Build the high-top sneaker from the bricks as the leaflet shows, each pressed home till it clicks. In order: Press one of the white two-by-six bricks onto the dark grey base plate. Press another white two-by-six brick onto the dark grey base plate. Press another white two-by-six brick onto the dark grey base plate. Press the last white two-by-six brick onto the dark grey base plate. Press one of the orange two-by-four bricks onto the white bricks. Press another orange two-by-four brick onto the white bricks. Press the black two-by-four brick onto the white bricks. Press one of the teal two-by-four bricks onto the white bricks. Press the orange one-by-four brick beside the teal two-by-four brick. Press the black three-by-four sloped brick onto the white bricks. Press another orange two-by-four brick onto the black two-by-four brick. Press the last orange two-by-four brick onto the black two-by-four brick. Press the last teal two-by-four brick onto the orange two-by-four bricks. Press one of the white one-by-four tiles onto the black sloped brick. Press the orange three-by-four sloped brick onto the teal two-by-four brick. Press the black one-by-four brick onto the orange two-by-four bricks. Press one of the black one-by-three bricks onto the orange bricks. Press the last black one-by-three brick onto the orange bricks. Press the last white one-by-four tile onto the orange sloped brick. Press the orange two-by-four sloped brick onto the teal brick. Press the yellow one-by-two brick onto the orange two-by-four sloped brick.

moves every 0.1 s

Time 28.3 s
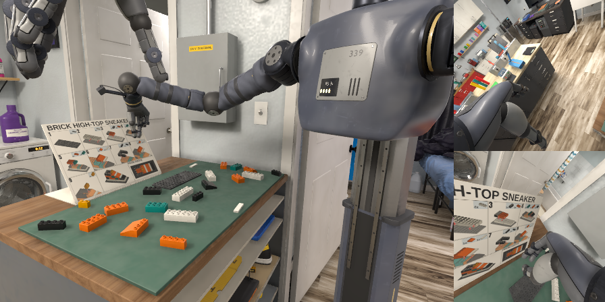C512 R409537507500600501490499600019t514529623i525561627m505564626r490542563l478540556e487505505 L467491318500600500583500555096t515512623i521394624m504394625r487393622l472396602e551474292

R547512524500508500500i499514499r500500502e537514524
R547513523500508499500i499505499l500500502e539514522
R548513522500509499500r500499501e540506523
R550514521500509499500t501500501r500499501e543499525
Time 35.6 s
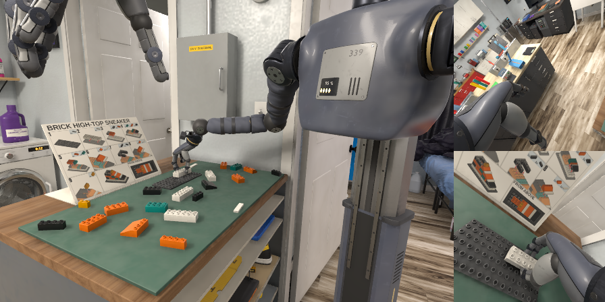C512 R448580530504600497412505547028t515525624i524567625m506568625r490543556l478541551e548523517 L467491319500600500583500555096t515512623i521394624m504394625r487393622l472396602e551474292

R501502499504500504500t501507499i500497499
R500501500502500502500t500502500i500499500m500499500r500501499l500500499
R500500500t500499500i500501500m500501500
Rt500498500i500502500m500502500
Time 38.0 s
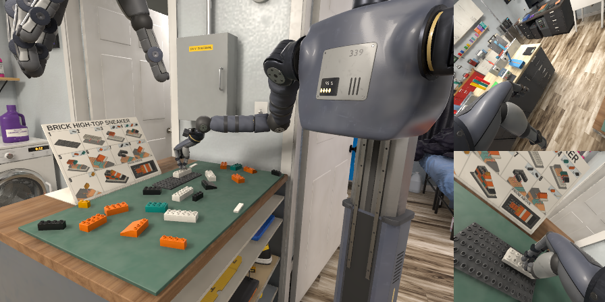C512 R448576530500600501411499546000t515540625i524551626m506551626r490540566l479539560e551522516 L467491319500600500583500555096t515512623i521394624m504394625r487393622l472396602e551474292

R501517499t501511496i498494497m500494497r500500499l500500499
R503521500t503523490i497490495m499489494r500500497l500500497
R503525500499500498500t506535480i495483491m498483489
R503523501t508540474i494481489m498480486r500500497l501500497
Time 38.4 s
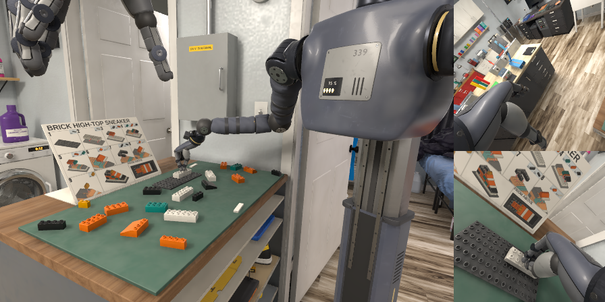C512 R449578529498600501411498545000t513544623i523547624m505550625r490540564l479539557e550523516 L469491317500600500583500555096t515512623i521394624m504394625r487393622l472396602e551474292

R503522502i493480489m499479486r500500497l501501498
R502521503t509537476l501501498
R501518503t508536477i494483492l500500498
R501507502t506526486i496489494m499485491l501500500
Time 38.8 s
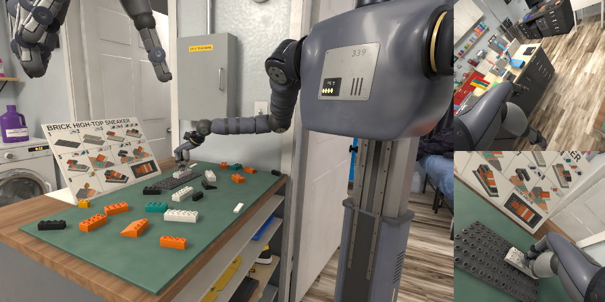C512 R448578529498600501411498545000t513547622i523543623m506549624r490540561l479540555e551523516 L468491318500600500583500555096t515512623i521394624m504394625r487393622l472396602e551474292

R502496502t503507497i499502500m500498498r500500502l501499502
R500489502t501483503i502517502m501514501r499500504l500499504
R499485501t501472504i501528502m501519501
R500485500t502473503i502522502m500517500r500500502l500500503
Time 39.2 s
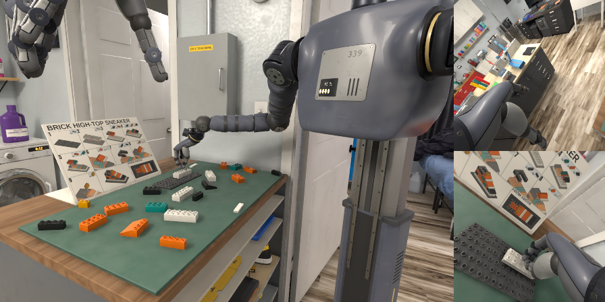C512 R448575530500600500411500546007t514537624i524557625m506560625r490540564l479539558e551521517 L467491319500600500583500555096t515512623i521394624m504394625r487393622l472396602e551474292

R501486500i500516500m500513500r500500502l500500502
R500492500m500507500
hold
hold
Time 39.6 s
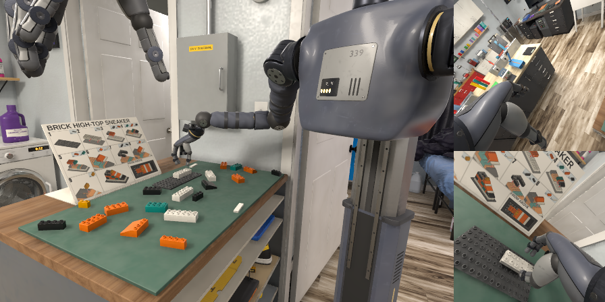C512 R448571530500600500411500546038t515520624i524573625m506573625r490540566l479539560e551520518 L467491319500600500583500555096t515512623i521394624m504394625r487393622l472396602e551474292

hold
R507498499500496500500
R516498498500490500500e518497499
R529498498500481500500e530502492
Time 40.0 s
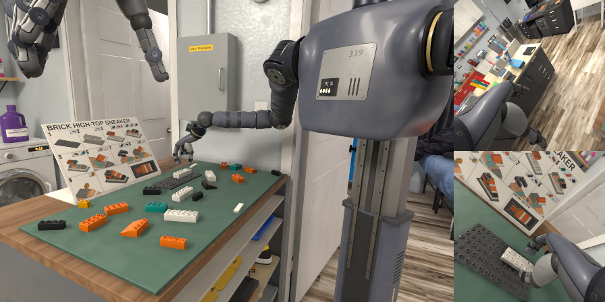C512 R451571529500600500408500539039t515520624i524573625m506574625r490540566l479539560e555519518 L467491319500600500583500555096t515512623i521394624m504394625r487393622l472396602e551474292

R539499498500474500500e538504487
R545503498500471500500e539505484
R545507497500470500500e533508481
R538509498500474500500e523512479
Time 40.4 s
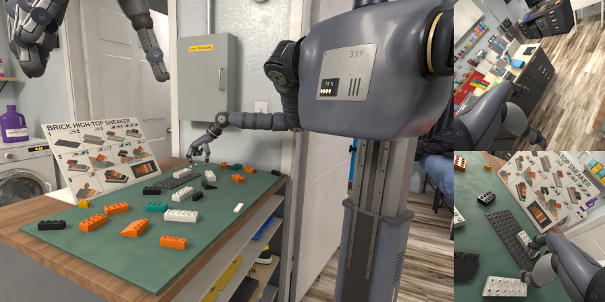C512 R470572528500600500400500499039t515520624i524573625m506574625r490540566l479539560e571522511 L467491319500600500583500555096t515512623i521394624m504394625r487393622l472396602e551474292

R529510498500479500500e514513481
R520509498500485500500e508508489
R513506499500490500500
R507505500
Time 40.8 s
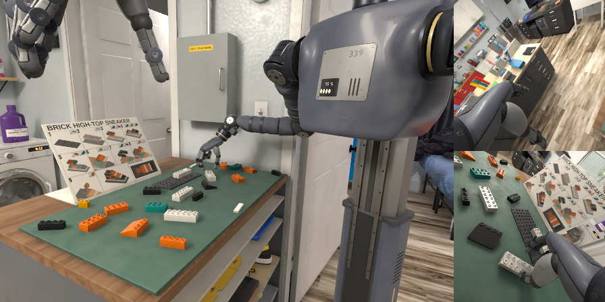C512 R479575527499600500403499475039t515520624i524573625m506574625r490540566l479539560e575525506 L467491319500600500583500555096t515512623i521394624m504394625r487393622l472396602e551474292

R503505500
R500504500
hold
hold
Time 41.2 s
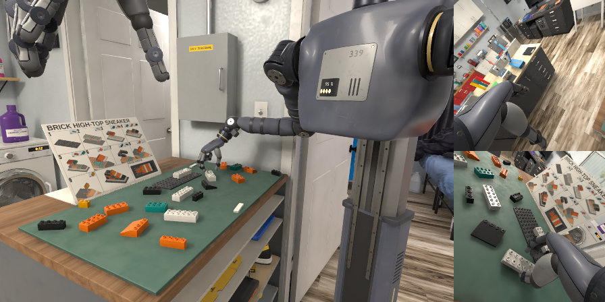C512 R480577527499600500403499475039t515520624i524573625m506574625r490540566l479539560e575525505 L467491319500600500583500555096t515512623i521394624m504394625r487393622l472396602e551474292

hold
R500507500499499499500
R500514500
R500515500
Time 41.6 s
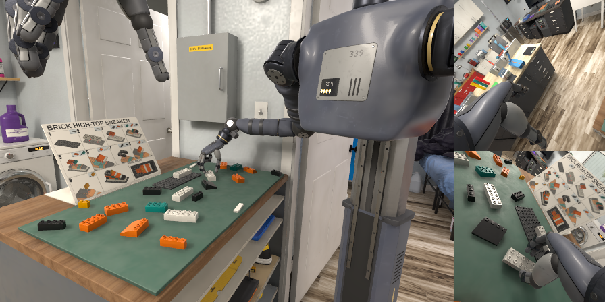C512 R480580527500600499404500474039t515520624i524573625m506574625r490540566l479539560e574526505 L467491319500600500583500555096t515512623i521394624m504394625r487393622l472396602e551474292

R500512500t500505500i500497500m500496500
R500507500t500506500i500496500m500495500
Rt500506500i500496500m500495500
Rt500501500i500499500m500499500
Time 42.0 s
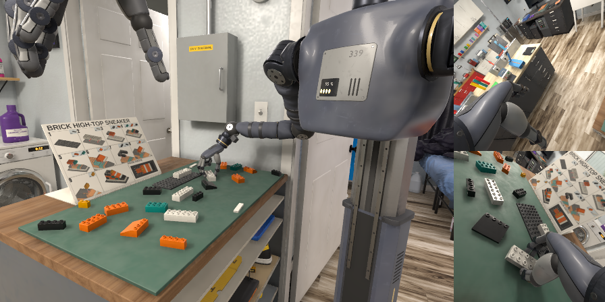C512 R480583527500600499404500474030t515524624i524570625m506570625r490540566l479539560e574527504 L467491319500600500583500555096t515512623i521394624m504394625r487393622l472396602e551474292

R500499500t500508498i499497499m500496498r500500499l500500499
R498494498500502500500t501519495i499492498m500491497r500500497l501500497
R494486495500504501500t502526491i498488497m499488495
R485479489501509501500t502524492r500500497
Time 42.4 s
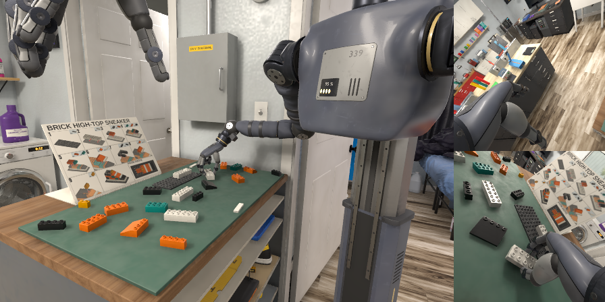C512 R479580526500600499403500477026t515527624i523569625m506569625r490540564l479539558e574527504 L467491319500600500583500555096t515512623i521394624m504394625r487393622l472396602e551474292

R475476482501516502500m499487496r500500497l501500497
R464483474501522502500t502521493i499488497m500488496e482522487
R457493468501526503500t502520494i500489498r500500497e471534476
R455498468502527503500t501518495i500490498m500490497r500501497l500500498e463538468
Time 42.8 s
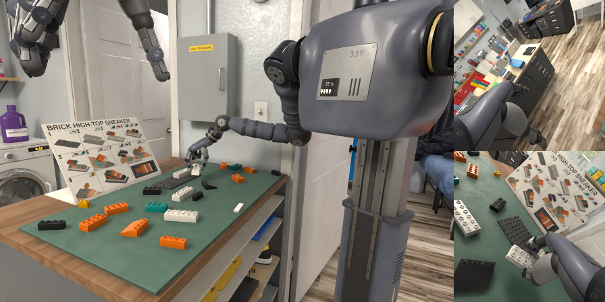C512 R464573516497600502400497507026t515527624i523569625m506568625r490540561l479539555e567535499 L467491319500600500583500555096t515512623i521394624m504394625r487393622l472396602e551474292

R458499470503526503500t501516495i499491498m500491497l500500498
R465500475502522502500t501514496i499493498m500492497r500501497l500501498
R473501481502517502500t501512497i499494499m500493498
R482502487502512501500t500511497m500494498r500501498l500501499
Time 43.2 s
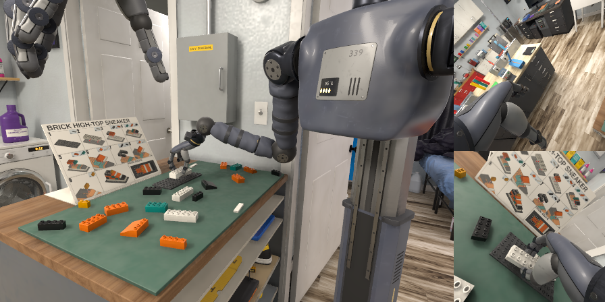C512 R448573505495600506408493539027t515527624i524569625m506568625r490541557l479540552e550548485 L467491318500600500583500555096t515512623i521394624m504394625r487393622l472396602e551474292

R489502492501508501500l500501499
R495503496r499501499
R499505499i500495498r499501499l500501499
hold
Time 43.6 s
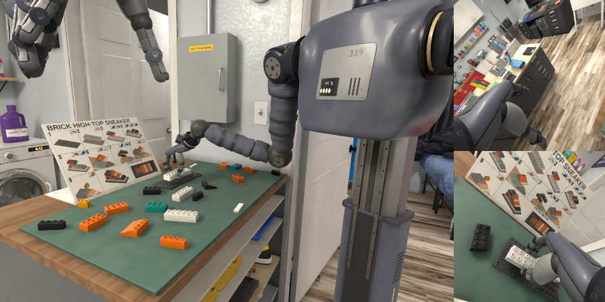C512 R445575503494600507411492545027t515526624i524568625m507568625r490542556l478541551e547550481 L467491319500600500583500555096t515512623i521394624m504394625r487393622l472396602e551474292

hold
Rt501514497i499494499m499493498r500501500l500501500
Rt502516496i499493499m499491497
R500501500t502517495i499492498
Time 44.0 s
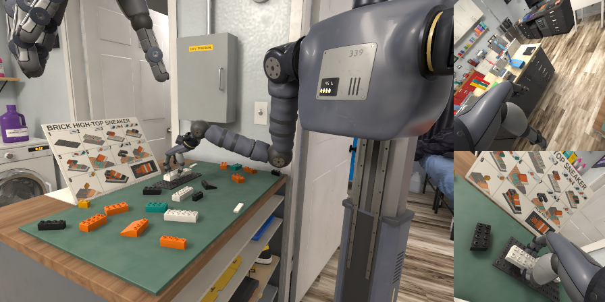C512 R445575503494600507411492545027t515527624i524569625m506568625r490543556l478542551e547550481 L467491319500600500583500555096t515512623i521394624m504394625r487393622l472396602e551474292

R501507501
R501513501500501501500t501516496i499492498e507499502
R501513501500501502500t501515496e507498503
R500508501e504499501
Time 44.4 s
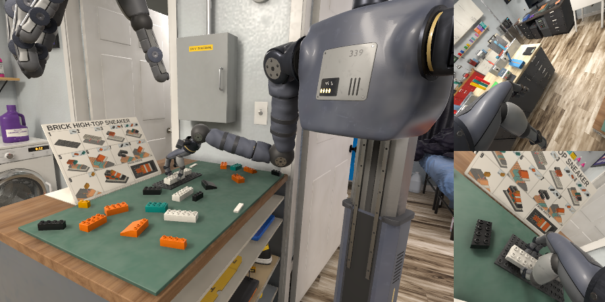C512 R445579503493599507412490546027t515527624i524568625m506568625r490543556l478542551e549550482 L467491319500600500583500555096t515512623i521394624m504394625r487393622l472396602e551474292

R500505501e501500500
R500502502m500492497
R499500502
R499500503500500499500i499493499
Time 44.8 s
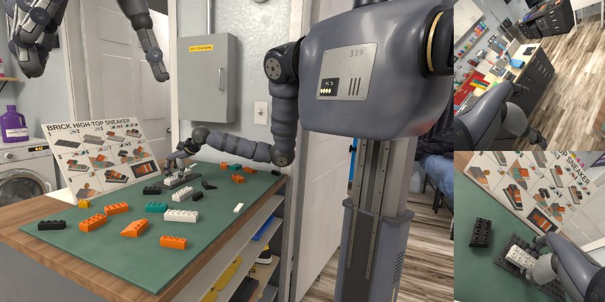C512 R445581504492599507412490546027t515527624i524568625m506568625r490543556l478542551e549550482 L467491318500600500583500555096t515512623i521394624m504394625r487393622l472396602e551474292

R499501503498500498500
R499501503495500497500
R499502502495500496500t501514497m500492498
R499502501496500496500t501510498i500495499m500494499
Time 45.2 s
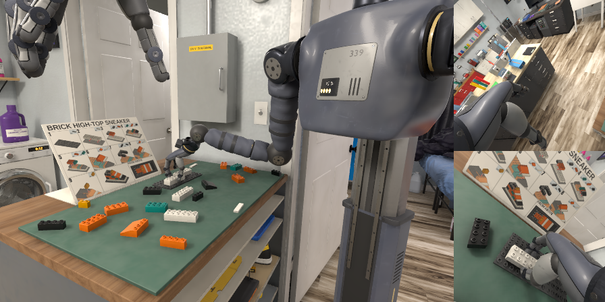C512 R445581505496600502411496546027t515527624i524568625m506568625r490543556l478542551e546549484 L467491318500600500583500555096t515512623i521394624m504394625r487393622l472396602e551474292

Rt500503499i500498499m500498499
R500501500t500499500i500501500m500501500
Rt500498500i500503500m500502500
R501499499m500503500
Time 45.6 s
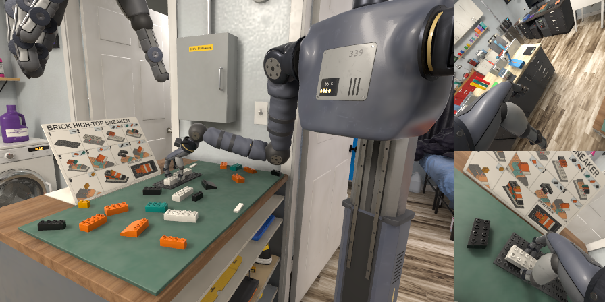C512 R444581505498600500411499546031t515524624i524570625m507570625r490543556l478542551e545549485 L467491319500600500583500555096t515512623i521394624m504394625r487393622l472396602e551474292

R501494499t500499500m500502500
R500489500
R499487500500500499500
R500489500500500498500t500499500r500499504l500500502
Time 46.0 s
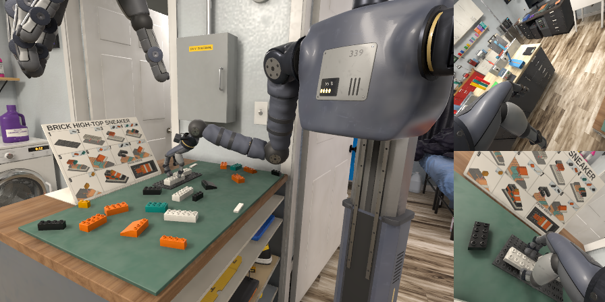C512 R445577505500600500411500546033t515524624i524571625m507571625r490543556l478542551e544548486 L467491319500600500583500555096t515512623i521394624m504394625r487393622l472396602e551474292

R500493500l501498505
Rt500499500r500498507l501497505
Rt500499500l501498505
Rt500504500i500496500m500496500r500499505l501499504
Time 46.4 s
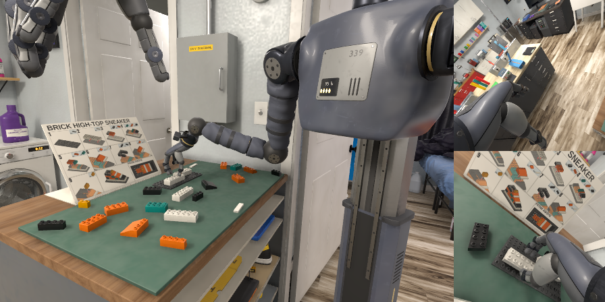C512 R445576505500600500411500546033t515523624i524571625m507571625r490541563l479539557e544548487 L467491319500600500583500555096t515512623i521394624m504394625r487393622l472396602e551474292

Rm500495500
Ri500496500m500495500r500500502l500500502
Rt500504500i500496500m500495500
Ri500496500m500495500
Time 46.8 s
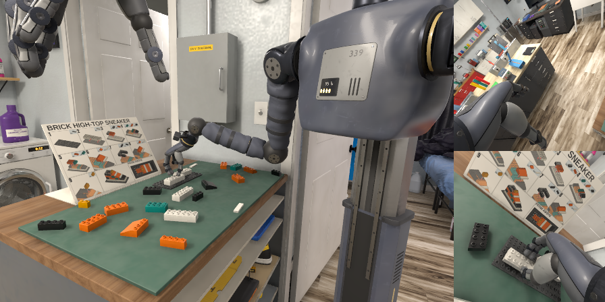C512 R445576505500600500411500546022t515528624i524566625m506565625r490540566l478539560e544548487 L467491319500600500583500555096t515512623i521394624m504394625r487393622l472396602e551474292

Rt500503500i500496500m500495500
Rt500503500i500495500m500495500
Rt500504500i500495500m500495500
Ri500495500m500495500
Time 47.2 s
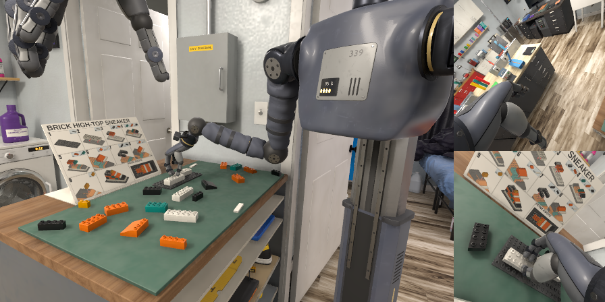C512 R445576505500600500411500546013t515532624i524560625m506559625r490541566l478539560e544548487 L467491319500600500583500555096t515512623i521394624m504394625r487393622l472396602e551474292

Rt500504500i500495500m500495500
Rt500504500i500495500m500495500
Rt500504500i500495500m500494500
Rt500504500i500495500
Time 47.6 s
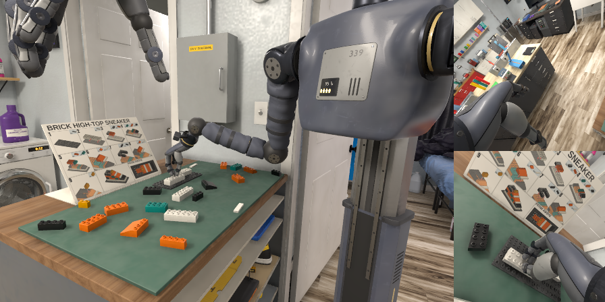C512 R445576505500600500411500546002t515536624i524554626m507552626r490541566l478539560e544548487 L467491319500600500583500555096t515512623i521394624m504394625r487393622l472396602e551474292

Rt500504500i500495500
Rt500504500
Rt500504500
R500499500
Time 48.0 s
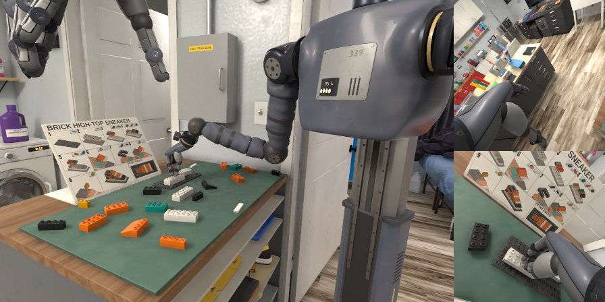C512 R445576505500600500411500546000t515540624i524551626m507551626r490541566l478539560e544548487 L467491319500600500583500555096t515512623i521394624m504394625r487393622l472396602e551474292

Rt501511496i498494498m499494497r500500499l501500499
Rt503525488i496487494m498487493r500500497l501500497
Rt504530485i495485493m498485491
Rt502520491i497490495m498490494r500500497l501500497
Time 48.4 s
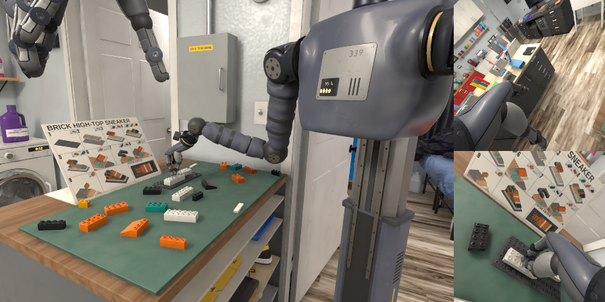C512 R445575505500600500411500546000t516544623i526548625m507548624r490540563l479539557e544548487 L467491319500600500583500555096t515512623i521394624m504394625r487393622l472396602e551474292

Rt500511496i497495498m498495497r500500497l501500497
Rt500501499i497500500m499500500
Rt500498500i499500500m501502501r500500497l500500498
R500500500r500501497l500501498
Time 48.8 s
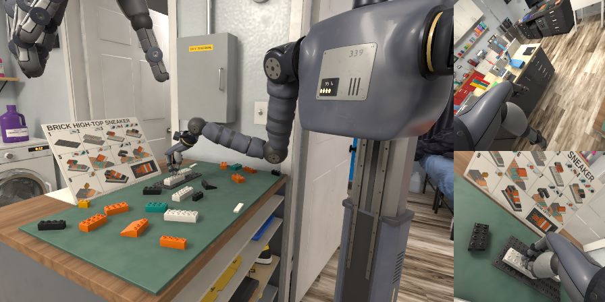C512 R445575505500600500411500546000t516543623i525550626m506549625r490540560l479539554e544548487 L467491319500600500583500555096t515512623i521394624m504394625r487393622l472396602e551474292

R500502500t500500499r500501498l500501499
R500505500r500501500l500501500
R500511500
R500517500r500500501l500500501
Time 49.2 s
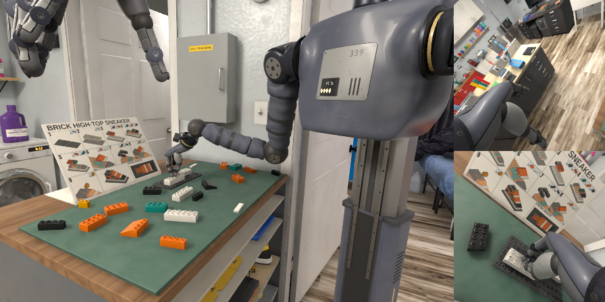C512 R444577505499600500411499546000t515542623i524549625m506549625r490541559l479540554e544548486 L467491318500600500583500555096t515512623i521394624m504394625r487393622l472396602e551474292

R503522499
R504524499500500498500t502516494i498493497m499493496r500500501l500500501
R505525499t505531484i495486493m498486491
R506525498t507539476i494482490m498482488r500501498l500501499
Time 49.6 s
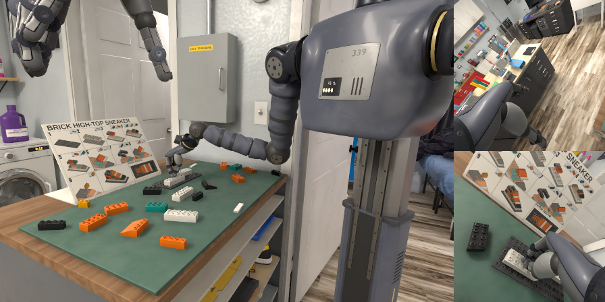C512 R444578505496600501411496546000t515546622i524547624m506547623r490541560l478540555e545548485 L468491318500600500583500555096t515512623i521394624m504394625r487393622l472396602e551474292

R506524498t507536477l500501498
R506521499t506535478i494482490m497483489
R505511500t504525486i496488493m498489492r500499501l501499501
R503500500t501506497i499499498m500500498r499500503l501498504
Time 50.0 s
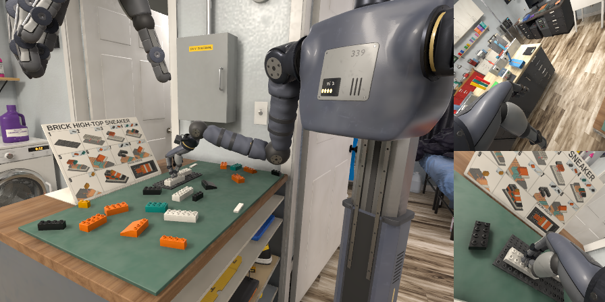C512 R445578504499600501411499546000t516548621i525547624m506547623r490541559l479541554e545549485 L468491318500600500583500555096t515512623i521394624m504394625r487393622l472396602e551474292

R500491501t500483503i500514501m501516502r500499504l501498506
R499484501t499471503i498525502m500524502
R500484500t499473503i500520501m501521502r500500502
R500487499i499514500m499514500r500500502
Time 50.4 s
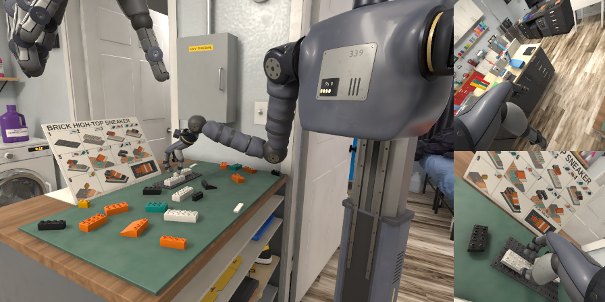C512 R445573505500600501411500546032t515523624i524570626m507570625r490541563l479539559e543548487 L467491318500600500583500555096t515512623i521394624m504394625r487393622l472396602e551474292

R500493500l500500501
Rr500500502
Rr500500502
hold
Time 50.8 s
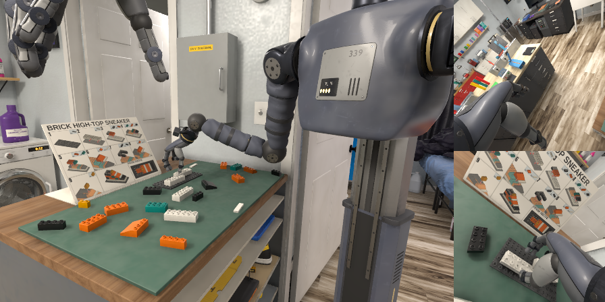C512 R444572505500600500411500546039t515520624i523574625m506574625r490541565l479539560e543548488 L467491319500600500583500555096t515512623i521394624m504394625r487393622l472396602e551474292

R501499498r500499501
R503499492500499500500
R507498484
R513498472500498500500
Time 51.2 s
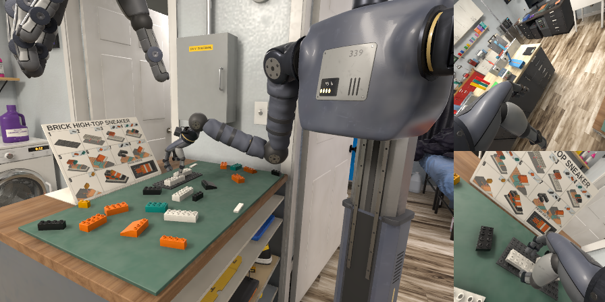C512 R447571500500600500411500545039t515520624i523574625m506574625r490540566l479539560e544548486 L467491319500600500583500555096t515512623i521394624m504394625r487393622l472396602e551474292

R518498460500496500500
R521502453500496500500e521501493
R522507453500496500500e523497501
R519510460499497500500e519494508
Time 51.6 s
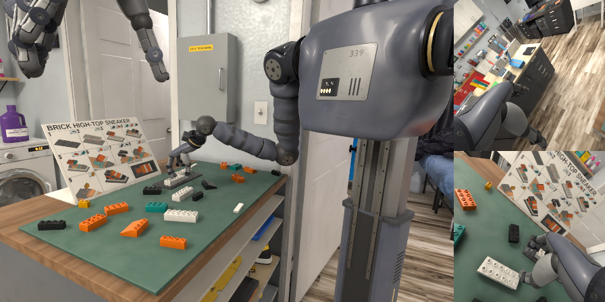C512 R455572480500600501408499539039t515520624i523574625m506574625r490540566l479539560e553549483 L467491318500600500583500555096t515512623i521394624m504394625r487393622l472396602e551474292

R514510469499497500500e513495506
R509508479e507496504
R506506487e504497504
R503505494e501496507
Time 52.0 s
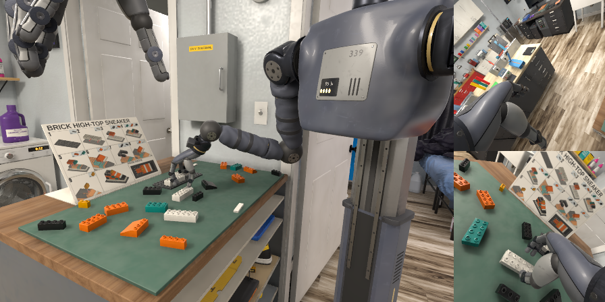C512 R459576472500600500407499538039t515520624i523574625m506574625r490540566l479539560e557547485 L467491319500600500583500555096t515512623i521394624m504394625r487393622l472396602e551474292

R501506498e500496508
hold
R500501500
hold
hold
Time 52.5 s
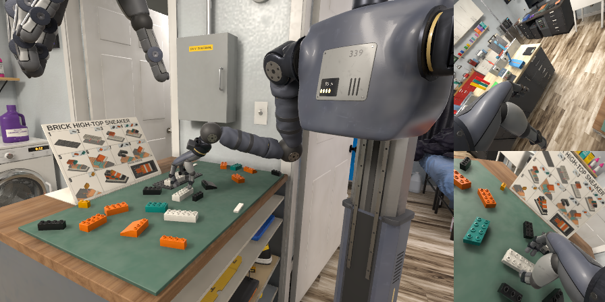C512 R459577472500600500407500538039t515520624i523574625m506574625r490540566l479539560e557546487 L467491319500600500583500555096t515512623i521394624m504394625r487393622l472396602e551474292

R500507500500499499500
R500514501
R500515501
R500512500t500504500i500496500m500497500
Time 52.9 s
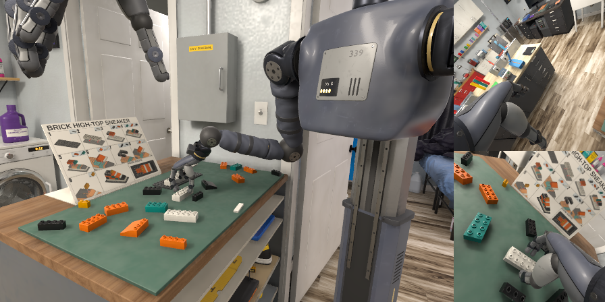C512 R459581472501600500407500537039t515520624i523574625m506574625r490540566l479539560e558546487 L467491319500600500583500555096t515512623i521394624m504394625r487393622l472396602e551474292

R501507500m500496500
R501503500t500504500i500496500
Rt500503500i500496500m500496500
R500500500t500503500i500498500m500499500
